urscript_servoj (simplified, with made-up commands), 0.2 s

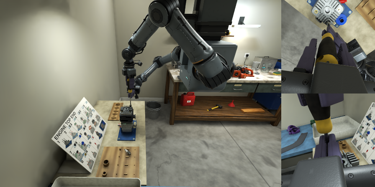R joints 44 57 -78 113 -1 26 53, 434 -32 306, 18 98 -1, 98 -18 0, 6. L joints 140 -4 -131 102 -36 41 -132, 434 -30 387, 0 0 -100, 50 -87 0, 44. Torso joints 722. Base. Camera 354 832 772, 1 -89 -46, -100 -1 0
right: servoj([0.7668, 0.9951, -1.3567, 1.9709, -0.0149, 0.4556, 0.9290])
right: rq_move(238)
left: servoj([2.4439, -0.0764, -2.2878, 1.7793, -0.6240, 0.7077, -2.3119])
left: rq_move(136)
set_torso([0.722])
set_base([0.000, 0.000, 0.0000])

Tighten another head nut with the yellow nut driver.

right: servoj([0.7655, 0.9945, -1.3561, 1.9705, -0.0136, 0.4572, 0.9318])
right: rq_move(244)
left: servoj([2.3858, -0.0378, -2.2144, 1.7667, -0.7526, 0.6780, -1.8863])
